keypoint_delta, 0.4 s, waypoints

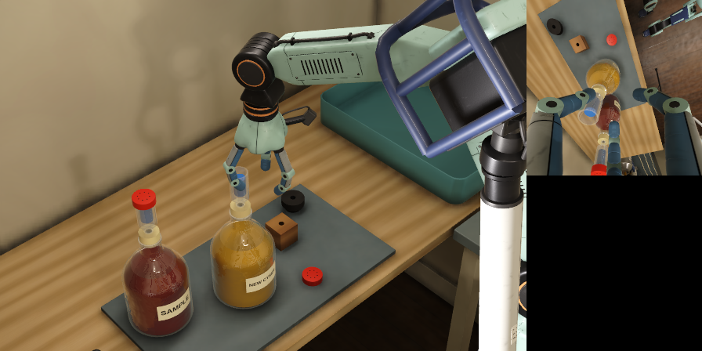R -28 1029 1201, -2 100 1, -17 1 -98, 62, tips 0 -39 147, 34 20 147, -34 19 147. Camera 2145, -2 65 76, 100 2 0

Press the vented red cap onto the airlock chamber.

R562596511480501505522501494t500500500i500500500m499500500
